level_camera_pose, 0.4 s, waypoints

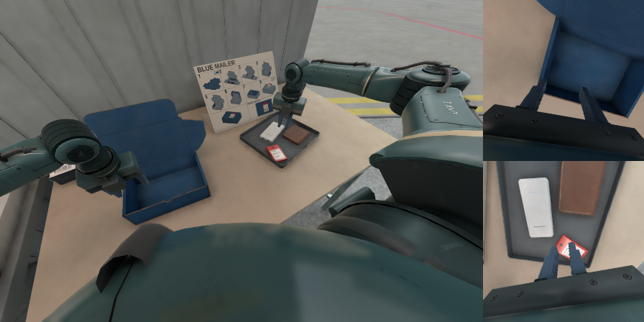R 173 413 542, 0 100 3, 91 1 -42, 20. L -310 397 236, -9 98 15, 87 1 49, 60. Base. Head -28 50. Camera 534, 0 77 64, 100 0 0
R543603386500600503591501458020 L422599309491598515587501549060 B500500500 E500500

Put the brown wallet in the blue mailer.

R566605401500600499572499430020
